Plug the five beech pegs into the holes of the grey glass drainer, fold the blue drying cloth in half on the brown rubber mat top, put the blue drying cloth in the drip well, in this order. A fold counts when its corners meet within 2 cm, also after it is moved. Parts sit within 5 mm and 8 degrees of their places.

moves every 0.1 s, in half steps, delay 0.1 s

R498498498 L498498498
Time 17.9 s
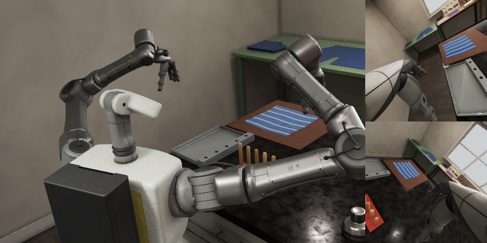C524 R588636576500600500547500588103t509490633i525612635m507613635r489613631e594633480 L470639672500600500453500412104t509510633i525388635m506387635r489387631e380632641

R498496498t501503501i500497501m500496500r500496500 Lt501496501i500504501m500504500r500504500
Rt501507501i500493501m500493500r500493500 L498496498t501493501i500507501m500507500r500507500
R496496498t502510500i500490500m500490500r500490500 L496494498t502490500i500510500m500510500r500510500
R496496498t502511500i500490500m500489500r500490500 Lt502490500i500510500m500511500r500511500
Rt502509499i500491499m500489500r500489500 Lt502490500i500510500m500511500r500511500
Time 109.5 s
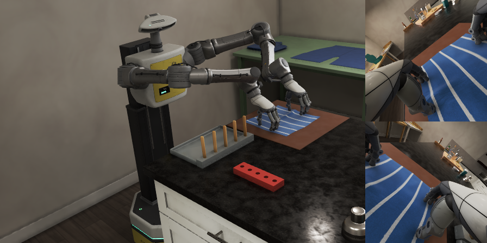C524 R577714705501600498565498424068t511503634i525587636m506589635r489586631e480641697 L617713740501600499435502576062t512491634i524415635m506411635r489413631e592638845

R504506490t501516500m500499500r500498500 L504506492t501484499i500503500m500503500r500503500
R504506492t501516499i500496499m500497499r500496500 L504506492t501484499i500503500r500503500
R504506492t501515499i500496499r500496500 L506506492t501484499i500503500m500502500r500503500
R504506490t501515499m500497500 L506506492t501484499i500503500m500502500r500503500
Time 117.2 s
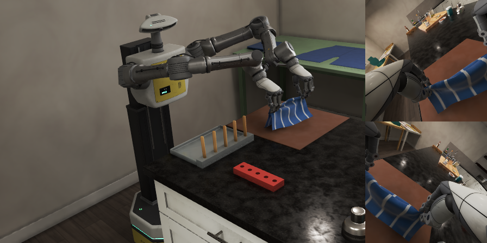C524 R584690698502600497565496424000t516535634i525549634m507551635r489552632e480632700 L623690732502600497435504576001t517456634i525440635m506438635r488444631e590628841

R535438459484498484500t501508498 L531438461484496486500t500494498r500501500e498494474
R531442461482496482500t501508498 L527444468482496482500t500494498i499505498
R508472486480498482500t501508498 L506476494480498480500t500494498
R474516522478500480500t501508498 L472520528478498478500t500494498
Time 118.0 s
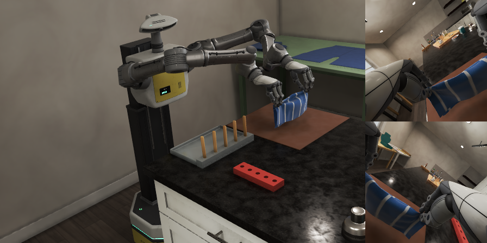C524 R586685697525593473562463431000t516535634i525549634m507552635r489552632e477623700 L623684731525593473437537569001t517456634i524440635m507438635r488445631e591635852

R443542557t501508498 L443544557500500500500t500494498
R443540557t501508498 L443544557t500494498
R447540557t501508498 L447542555t500494498
R453538551t501508498 L451538551502500502500t500494498
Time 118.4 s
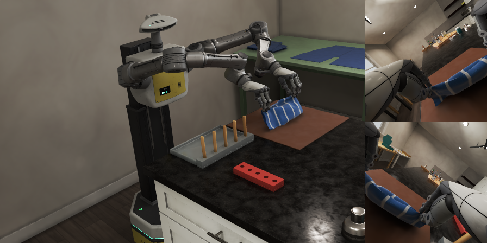C524 R574694709526592472562462431000t516535634i525549634m507552635r489552632e475622699 L612694743526592471438539568001t517456634i524440635m507438635r488445631e590639863

R457540545502500504500t501508498 L455538545504500504500t500494498
R459540541t501508498 L459540541t500494498
R459538539502500504500t501508498 L461540539t500494498e494508518
R461538539t501508498 L461538539502500502500t500494498e496506520
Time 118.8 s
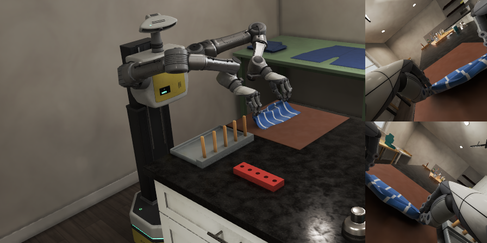C524 R565703719525593473563463431000t516535634i525549634m507552635r489552632e477624700 L602703754525593473437537568001t517456634i524440635m507438635r488445631e589642870

R465536537502502502500t501508498e514526502 L465534535504500504500t500494498
R469530533502502502500t501508498e512524502 L471530531t500494498
R478520520502500502500t500506498i499499499m500499499r500502500 L478520520t500496499i500503499m500501500r500498501
Rt500502499i500509501m500508500r499509500 Lt499503500i500497500m500497500r500492501
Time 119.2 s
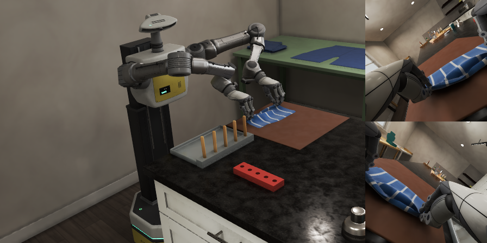C524 R558711727523594474563465430000t516535634i525549634m507552635r489552632e480629701 L595711761523594474437535569001t517456634i524440635m507438635r488445631e588644874

Rt499497500i500513501m500517501r500516500 Lt498511501i500491500m500492500r500491499
Rt499495501i501519502m500517501r500513500 Lt498513501i500490500m500492500r500487500
Rt499495501i501516500m500512500r500510500 Lm500494500r500490500
R496498500i500509500r500506500
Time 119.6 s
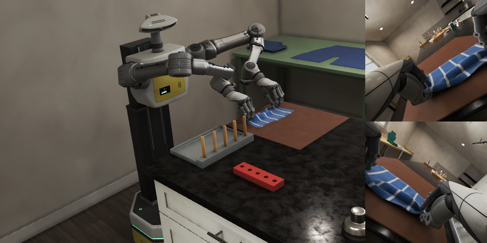C524 R557712728523594474563466430014t516533634i525562635m507566636r489565631e481629701 L594712762523594474437535569017t516465634i525433635m507432635r488435631e588645874

hold
Rt500501500i500499500m500499500r500501500 Lt500500499i500501500m500501500r500501500
R496490504504500504500t500497500i500502500m500502500r500503500 L494490504504500504500t500503499i500498500m500498500r500498500
R492476508510500508500t499494500i500506500m500506500r500506500 L490476508510500508500t499506500i500494500m500494500r500494500
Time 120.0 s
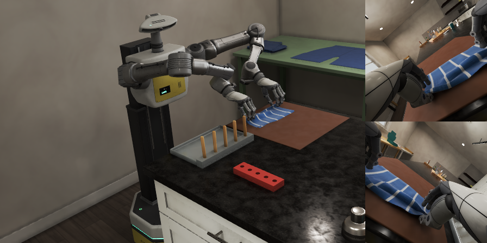C524 R557712728523594474563466430023t515531634i525570635m507571635r489571631e481629701 L594712762523594474437535569023t515469634i525430635m507430635r488429631e588645874

R490466506514500512500t499491500i500510500m500509500r500509500 L490466506514500512500t498509500i500491500m500491500r500491500
R494464500516500514500 L496464502516500514500
R500464496516500516500i500504500 L502464496516500516500i500496500m500496500
R506464490518500518500 L506464492518500518500
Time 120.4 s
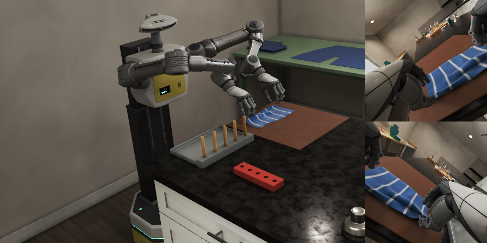C524 R555706730515597483565478428039t514523634i525579635m507578635r489579631e477626699 L593706764515597483434523572039t514477634i525422635m507422635r488421631e586638875

R508470490518500516500 L506468490516500516500
R506478492514500512500 L504474490512500512500
R502484496 L500484496508500506500
R498492500502500502500 L498492500
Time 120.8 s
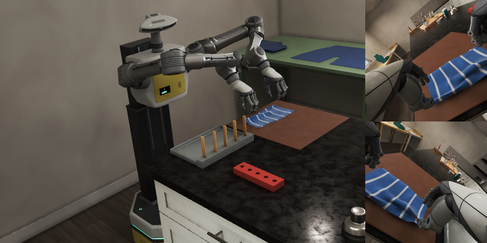C524 R557700728503600495567494426041t514522634i525580635m507579635r489580631e474624696 L594700762504600495433506574041t514478634i525420635m507420635r488420631e586632871

hold
hold
hold
hold
R494524504500496498500 L492522506500498500500
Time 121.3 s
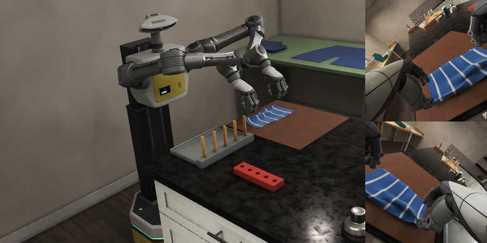C524 R557699728502600496567496426041t514522634i525580635m507579635r489580631e473624696 L595700762503600496433505574041t514478634i525420635m507420635r488420631e586631870

R492548508500494496500 L486548514498496498500
R494556508498494498500 L486556514498496498500
R496548508498496498500 L488548510498496498500e508522496
R496538504 L492538506e506516490
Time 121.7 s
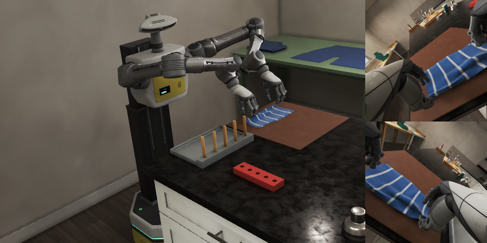C524 R556708729504600496569494428041t514522634i525580635m507579635r489580631e475629695 L593708764504600496431506572041t514478634i525420635m507420635r488420631e587636871

R494528500 L494528502
R496514500 L496516500
Rt500499500
hold
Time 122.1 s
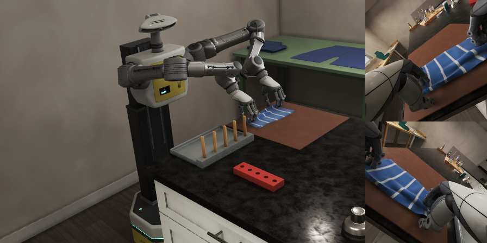C524 R556713730505600496570494429039t514524634i525580635m507579635r489580631e476632695 L592713765505600495430507572041t514477633i525420635m507420635r488420631e588638870

hold
R502508496t500500501i500499500m500499500r500498500 L500508496t500500501i500502500m500502500r500502500
R502506494t500501500r500496500 L502508496t500499501m500501500r500504500
R504506494t500506500i500497500r500495500 L504508494t500494500i500504500m500501500r500505500
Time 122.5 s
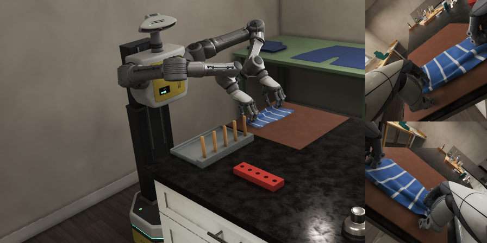C524 R556713730504600496570494429040t514522634i525579635m507579635r489580631e476632695 L592713765504600496431506572041t514478633i525421635m507421635r488420631e588638870

R504508492t501509499i500496500m500498500r500496500 L506508492t501491499i500504499m500502500r500504500
R506508492t501513498i500495499m500497499 L506508492t501487498i500505499m500503499r500503500
R508508490t501511498i500497499r500498500 L508508492t501489498i500502499m500502499
R508508488t501513498i500497500m500498500r500498500 L508508492t501486498i500502500m500502500
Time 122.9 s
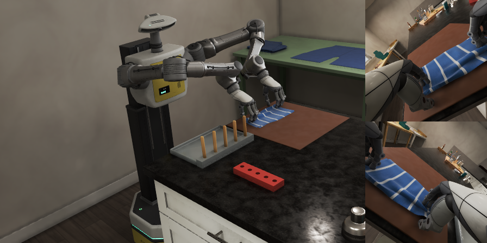C524 R557713729504600496570495429038t514522634i525575635m507577635r489574631e476633695 L593713764504600496431505572039t514480634i525426635m507423635r488426631e588638869

R506506490t501508499i500499500 L508508492t501490499r500501500
R504506492t501511498i500498500m500498500 L506508492t501488498i500502500m500501500
R504506492t501510498i499497499m500497499r500498500 L506508492t501489499i500501500r500502500
R506506492t501510498 L508508492t501485498i500502500m500501500
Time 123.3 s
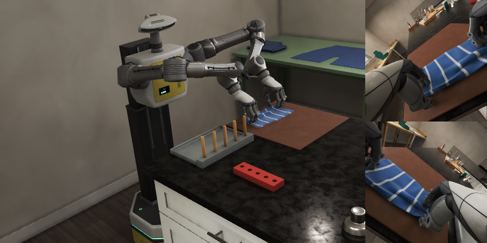C524 R558713728504600496570495429030t515528633i525573635m507575635r489573631e476633695 L594713763504600496431505572036t514479634i525428635m507425635r488427631e588638868

R506504492t500508499i500497500r500498500 L508508494t501490499i499500500
R504504494t500506499m500499500r500498500 L508508494t501485498i500502500m500501500r500501500
R504502494t500505499 L506508494t501489498i500501500m500501500r500501500
R506502492t500505499i500498499m500498500r500498500 L506508494t501486498i500502500m500502500r500502500
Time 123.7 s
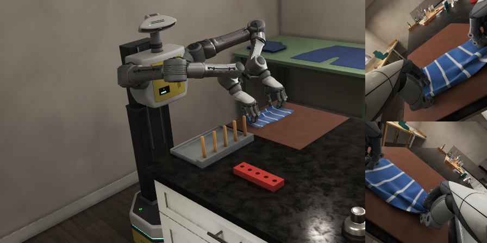C524 R559714727504600496570494429019t516535632i524569634m507572634r489570631e476633695 L595713762504600496431505572033t514477634i524429635m507426635r488429631e589638867

R504500494t499504500i500498500r500498500 L508506494t501485497i500502499
R502498496t499503500m500498501 Lt501486497
Rt499503499i500499500r500498500 L502502498t501489498i500502500m500502500r500502500
R498496498t500504499i500498500m500497500r500498500 Lt500493499
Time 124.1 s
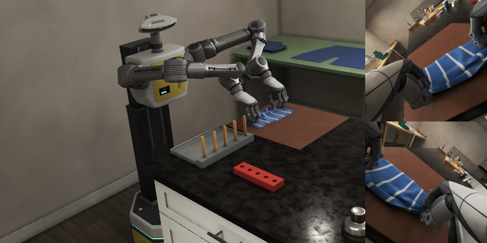C524 R560714726504600496570494429014t517538632i524567634m507570634r489568631e476633695 L596714761504600496430506572021t516468633i524432634m506428635r488431631e589638866

Rt500504499i500498500r500497500 L498498500t499496500i500502500m500501500
Rt499503500r500498500 Lt499496499i500503499m500502500r500502500
Rt499502500i500498500m500498500r500498500 Lt500496499r500502500
Rt499502500 Lt499496499i500502500m500503500r500502500
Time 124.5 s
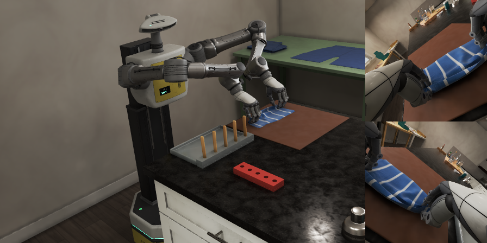C524 R560714726505600496570494429007t517542631i524565634m507567634r489565631e476633695 L596714761504600495430506572013t517461632i524434634m507430634r488433631e589638867

Rt499502499i500498499m500498500r500498500 L498498500t499497499
Rt499503499i500498499m500498500r500498500 Lt499497499i500501500r500501500
Rt499503500 Lt499497500i500502500m500502500r500502500
Rt499502500 Lt499497500
Rt499502500 Lt499497500
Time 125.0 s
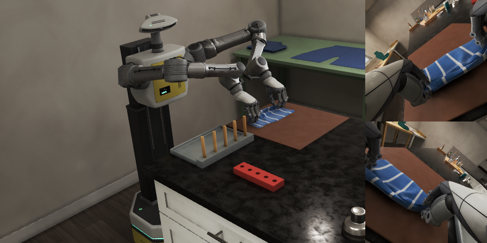C524 R560713726505600496570494429003t518544632i524562633m507565634r489563631e476633695 L596714761504600495430507572008t517459632i524437634m507433634r488436631e589638867

Rt499502499i500498500m500498500r500499500 Lt500496499i500502500m500502500r500502500
Rt499503499 Lt500496499m500503500
Rt499503499r500498500 Lt500496499i500502500r500502500
Rt499503499i499498500 Lt500495499i500502499m500503499
Rt499503499m500498500 Lt500495499m500503499r500502500
Rt499503499 Lt500495499i499502500
Rt500504499i500497499r500499500 Lt500495499m500503499
Rt500504499 Lt500495498i499503499m500503499
Rt500505499 Lt500494498i500504499m500503499r500501500
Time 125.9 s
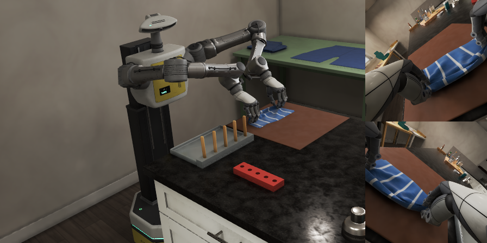C524 R560713726505600496570494429002t518544632i524561634m507563635r489560631e476633695 L596713761505600495430507572004t517458633i524439634m507436634r488440631e589638867

Rt500505499m499498499 Lt500494498
Rt500505498r500499500 Lt500494498
R498500500t500505498i500497499m500497499 Lt500494498
Rt500505498 Lt500494498
Rt500505498 Lt500494498
Rt500505498 Lt500494498
Rt500505498 Lt500494498
R498488500t500504499 L498488498t500495499
R502470498502500502500t500504499m500498499 L500470496502500502500t500495499
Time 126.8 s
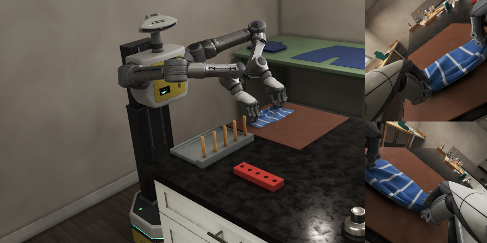C524 R560713726504600496570494429001t518544632i525561634m507562635r489559631e476633695 L596713761504600495430506572004t517458633i525439634m507437634r488441631e589638867

R506450494504500502500t500503500i499498500 L504448492t500496499i500502499r500501500
R510434490 L508432488502500502500t500497499m500502500
R514422482500500500500t500503499 L514422482t500497499e494462488
R518414478498500498500t500504499i500497499r500499500 L518412478500500498500t499498500r500501500e494460486
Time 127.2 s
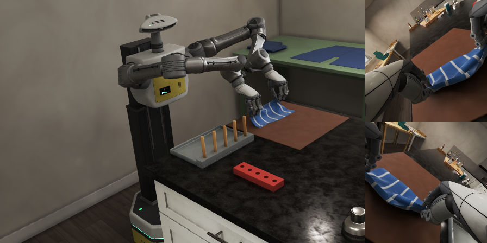C524 R563702724503600497570496429001t518544633i524561635m507562635r489559631e474628695 L598702759503600497430504572000t518455632i525440634m507438634r489441631e588634867

R515410470t500504499 L515408470498500496500t499498499i499502500e496466480
R507410462498500496500t500504499 L507410462496500496500t500498499e497470470
R485424448496500496500t500504499 L485424448496500496500t500498499r500501500
R457446435494500494500t500504499 L455446433496500494500t500497499
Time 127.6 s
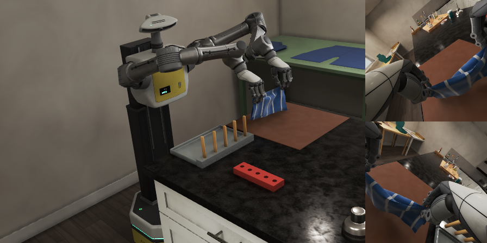C524 R565683717505600496570493429001t518544633i525561635m507562635r489558631e470620695 L601683751504600494430507571000t518456632i524440635m507439634r489442631e586626863

R435468427494502494500t500504499 L435468425494500492500t500497499
R423486423494502494500t500504499 L425486423494502492500t500497499e509494416
R419496425494502494500t500504498r500499500 L421494425494502494500t500497499e504494410
R417498429494502494500t500504498m499497499 L421496427494502494500t500497499e500496406
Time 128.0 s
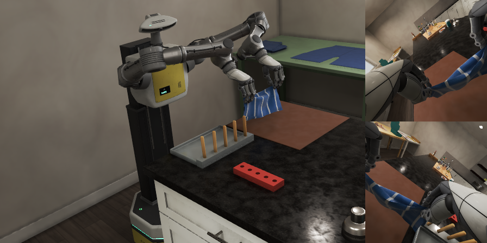C524 R552677700510599491569487429001t518544633i525561635m507563635r489558631e454616686 L587677735509599491431513572000t518456632i524440635m507439634r489443631e588622848

R419498429494502496500t500504498 L419498427494502494500t500497499e496500402
R419498427494502496500t500504499m500497500 L419498425494502494500t500497499e490502396
R419500427494500496500t500504499 L421498425492502494500t500497499e484502398
R417500427494502496500t500504499 L421498425492502494500t500497499e478502398
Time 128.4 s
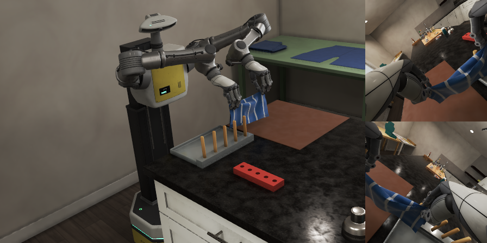C524 R534677685514598486567480429001t518544633i525561634m506562635r489557631e433616678 L570677719513598486433519572000t518456632i524440635m507439634r489443631e587621827

R419498427494502496500t500504499 L419498427494502494500t500497499e472502398
R419496429496502494500t500504499 L421498427494502494500t500497499e464502399
R423498429496502494500t500504499 L423498427494502494500t500497499
R427500427494502496500t500504499 L429498427494500494500t500497499
